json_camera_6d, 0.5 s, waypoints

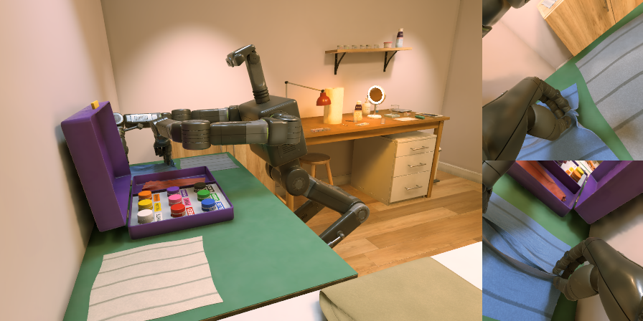R -525 33 1299, 5 96 29, 31 26 -91, 0, tips 16 37 124, 25 52 125, 5 51 124, -11 42 56, -22 41 51. L -343 8 1348, 4 95 32, 31 30 -90, 0, tips 15 -38 123, 23 -53 125, 5 -52 124, -10 -43 56, -22 -42 51. Base. Camera 440, -4 -95 -31
{"right": {"position": [-0.525, 0.033, 1.299], "rotation": [0.950, -0.138, 0.281, 0.309, 0.260, -0.915], "gripper": 0.000, "thumb": [0.016, 0.037, 0.124], "index": [0.025, 0.052, 0.125], "middle": [0.005, 0.051, 0.124], "ring": [-0.011, 0.042, 0.056], "little": [-0.022, 0.041, 0.051]}, "left": {"position": [-0.343, 0.008, 1.348], "rotation": [0.951, -0.132, 0.279, 0.307, 0.296, -0.904], "gripper": 0.000, "thumb": [0.015, -0.038, 0.123], "index": [0.023, -0.053, 0.125], "middle": [0.005, -0.052, 0.124], "ring": [-0.010, -0.043, 0.056], "little": [-0.022, -0.042, 0.051]}, "base": [0.000, 0.000, 0.000]}

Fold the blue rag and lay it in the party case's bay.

{"right": {"position": [-0.527, 0.010, 1.291], "rotation": [0.950, -0.139, 0.281, 0.309, 0.261, -0.915], "gripper": 0.000, "thumb": [0.018, 0.059, 0.115], "index": [0.021, 0.041, 0.120], "middle": [0.006, 0.042, 0.120], "ring": [-0.011, 0.042, 0.056], "little": [-0.021, 0.041, 0.051]}, "left": {"position": [-0.344, -0.015, 1.341], "rotation": [0.951, -0.134, 0.279, 0.307, 0.296, -0.904], "gripper": 0.000, "thumb": [0.017, -0.057, 0.115], "index": [0.021, -0.044, 0.121], "middle": [0.005, -0.043, 0.119], "ring": [-0.010, -0.043, 0.055], "little": [-0.021, -0.041, 0.052]}, "base": [0.000, 0.000, 0.000]}
